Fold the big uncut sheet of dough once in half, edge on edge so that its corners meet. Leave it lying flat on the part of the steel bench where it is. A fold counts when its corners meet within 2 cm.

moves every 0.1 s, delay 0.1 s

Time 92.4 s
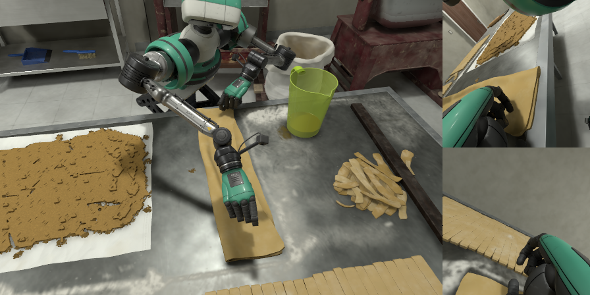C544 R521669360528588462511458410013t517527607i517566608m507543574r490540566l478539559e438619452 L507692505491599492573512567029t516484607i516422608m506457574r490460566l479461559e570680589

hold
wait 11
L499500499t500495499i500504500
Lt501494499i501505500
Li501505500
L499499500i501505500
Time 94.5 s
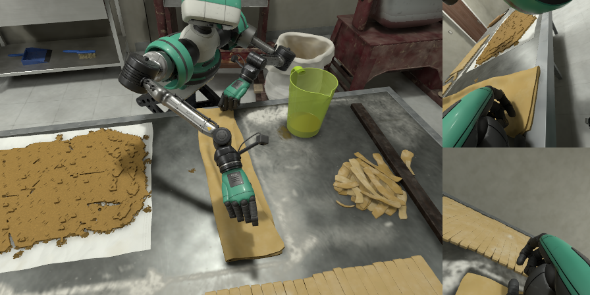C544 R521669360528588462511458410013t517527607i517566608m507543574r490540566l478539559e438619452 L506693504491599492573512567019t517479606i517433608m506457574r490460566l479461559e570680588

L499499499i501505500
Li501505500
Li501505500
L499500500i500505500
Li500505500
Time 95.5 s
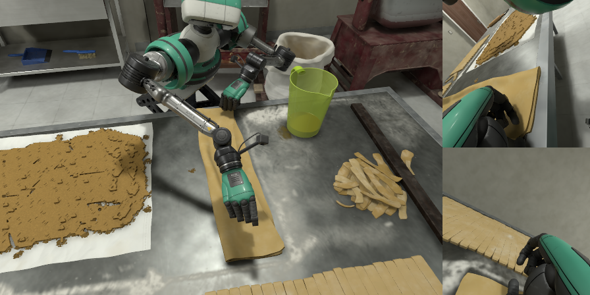C544 R521669360528588462511458410013t517527607i517566608m507543574r490540566l478539559e438619452 L506693504491599492573512567014t516481606i519448608m506457574r490460566l479461559e570680588

Lt501496500i501505499
Lt501495500i501504499
hold
Lt501495500i500501500
Lt501495500i500501500
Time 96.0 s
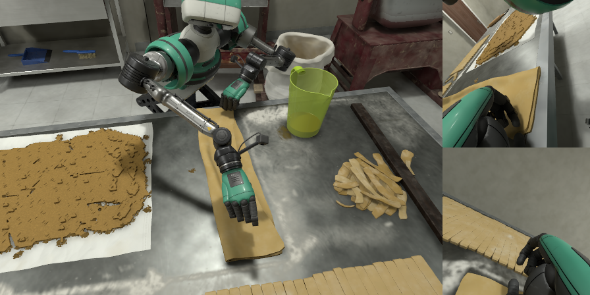C544 R521669360528588462511458410013t517527607i517566608m507543574r490540566l478539559e438619452 L506693504491599492573512567006t517475606i520452607m506457574r490460566l479461559e570680588

Lt501495500
Lt500495500
Lt500495500
Lt500495500
Lt500494500
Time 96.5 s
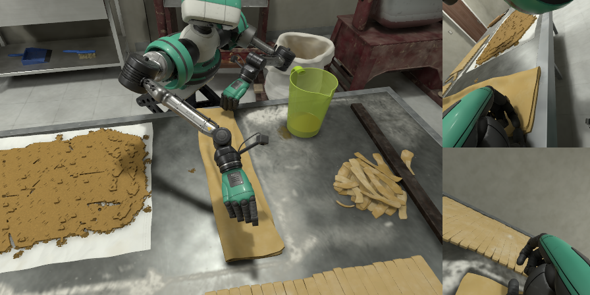C544 R521669360528588462511458410013t517527607i517566608m507543574r490540566l478539559e438619452 L506693504491599492573512567000t518468607i520452607m506457574r490460566l479461559e570680588

Lt500494499
L499496500t500493499
L499492500t500494497i500505497
L500488499t501489493i502510492m500500497r500500498l500499498
L500485499t502483489i504515488r500500497l501500497
L500481498i504516488m500500497
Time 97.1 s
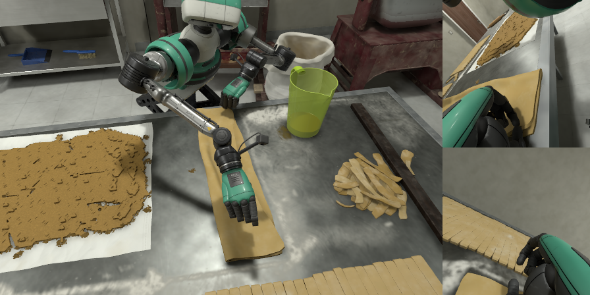C544 R521669360528588462511458410013t517527607i517566608m507543574r490540566l478539559e438619452 L506690503491599492573512567000t517465608i519450608m506457573r490460565l479461559e570679587

L500478498t502483489m500500497r500500497l501500497
L500483498m500500497r500500497
Lt502482489m500500497l500500498
Lm500500497r500500497l500500498
Lm500500497l500500498
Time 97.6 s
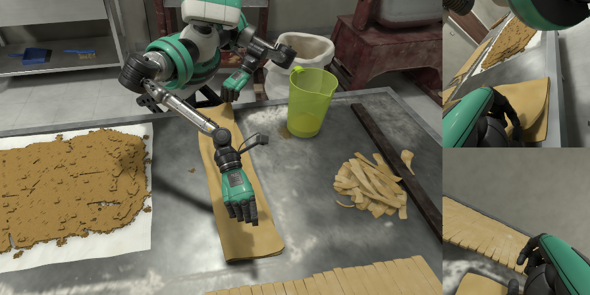C544 R521669360528588462511458410013t517527607i517566608m507543574r490540566l478539559e438619452 L506682502491599492573512567000t518465608i519451608m507456568r491460561l479461555e570675583

L500499501m500500497r500499497l500499498
Lm500500497
Ll500499499
Lm500499498r499499499l500499499
L500500500
Lr499499499l500499499
Lr500499499l500499499
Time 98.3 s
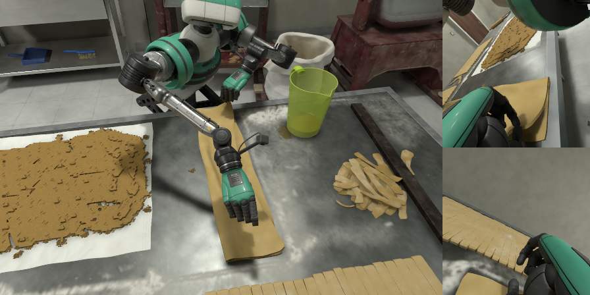C544 R521669360528588462511458410013t517527607i517566608m507543574r490540566l478539559e438619452 L506682502491599492573512567000t518465608i519451608m507455563r490459557l479459552e570675583

hold
Lr500498499
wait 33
L490491504
L481482508
L477478510
L478480510
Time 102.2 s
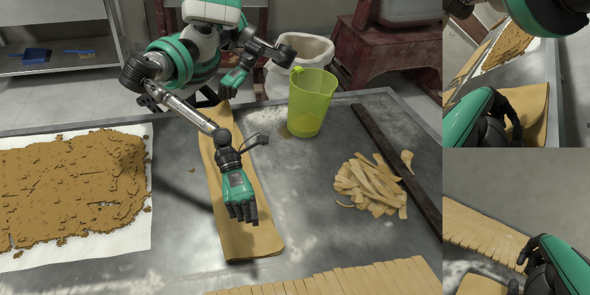C544 R521669360528588462511458410013t517527607i517566608m507543574r490540566l478539559e438619452 L502679504491599492573512567000t518465608i519451608m507455563r490457556l478458551e570673581

L483484510
L489490509
L496497508
L501504507
L507511505
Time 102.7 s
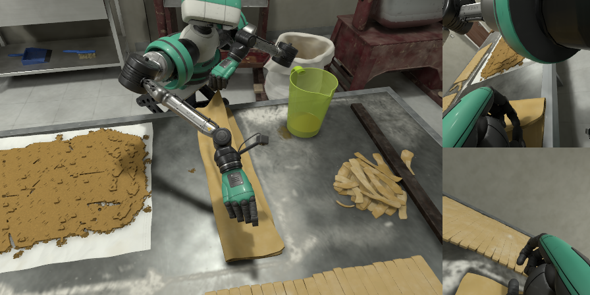C544 R521669360528588462511458410013t517527607i517566608m507543574r490540566l478539559e438619451 L495673508491599492573512567000t518464608i519451608m507455563r490457556l478458551e570670578

L511517504
L513522504
L512524503
L511523502
L510522502
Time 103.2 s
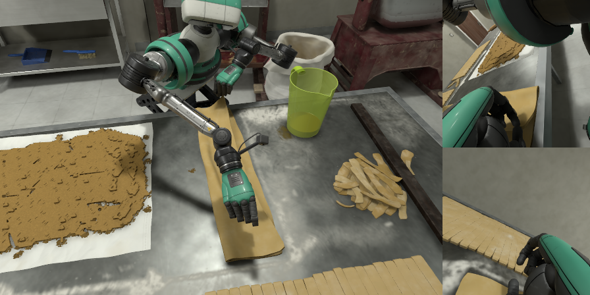C544 R521669360528588462511458410013t517527607i517566608m507543574r490540566l478539559e438619451 L500682510491599492573513567000t518464608i519451608m507455563r490457556l478458551e571676585

L508520502
L505517502
L502510502
hold
hold
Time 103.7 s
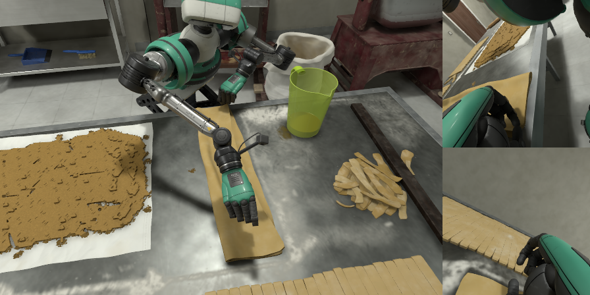C544 R521669360528588462511458410013t517527607i517566608m507543574r490540566l478539559e438619451 L503691511491599492573512567000t518464608i519451608m507455563r490457556l478458551e571681591

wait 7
L500500500i504515488
Lt501489493i502507493m500500502r500501502l500501501
Lt500500497i499493498m500501507r500502507l501501503
Lt500507499i498484500m500500507l501502508
Lt500510500i498483500m500501505l500502505
Lr500500502l500501503
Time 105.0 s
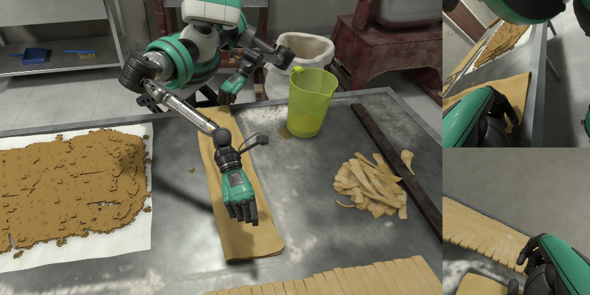C544 R521669360528588462511458410013t517527607i517566608m507543574r490540566l478539559e438619452 L503691510491599492573512567000t518464606i519445607m507456569r490459561l479460554e571681591

Lt500504500i500496500m499501505r500500502l500500502
Lr500500502
L500497500r500500502
L500487500500502500500l500500501
L499478499499505499500r500501501
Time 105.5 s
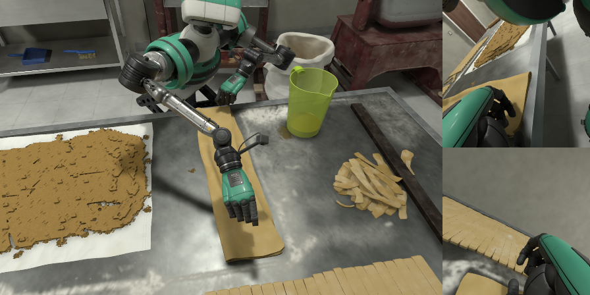C544 R521669360528588462511458410013t517527607i517566608m507543574r490540566l478539559e438619452 L503691510491599492573512567013t518473606i518433607m506457574r490459565l478461559e571681591

L498476497499509499500r500501501e501485485
L497479495498512499500
L497481494498516498500
L497483493497517498500
L496483492497518498500
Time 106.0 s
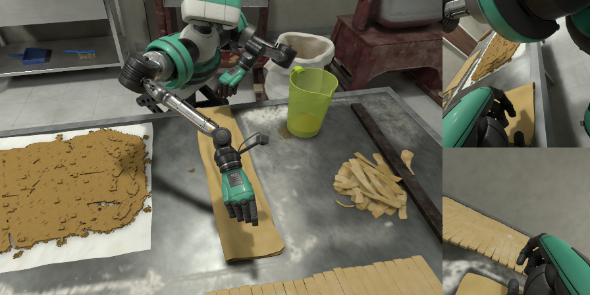C544 R521669360528588462511458410013t517527607i517566608m507543574r490540566l478539559e438619451 L503680509491599491584512553013t518473606i518433607m506457575r490460566l478461559e571675584

L496484493498519498500
L496483493498519498500
L497484493497517499500
L498490496498510499500
hold
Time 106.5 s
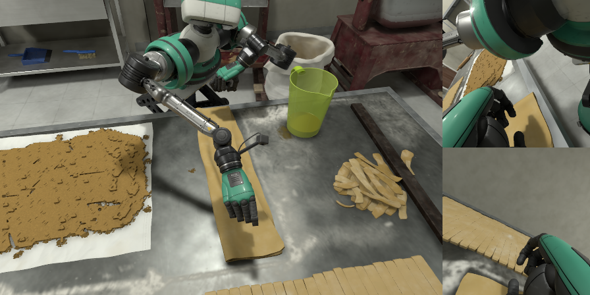C544 R521669360528588462511458410013t517527607i517566608m507543574r490540566l478539559e438619452 L501672504491599489597511523013t518473606i518433607m506457575r490460566l478461559e567670572

hold
hold
hold
hold
hold
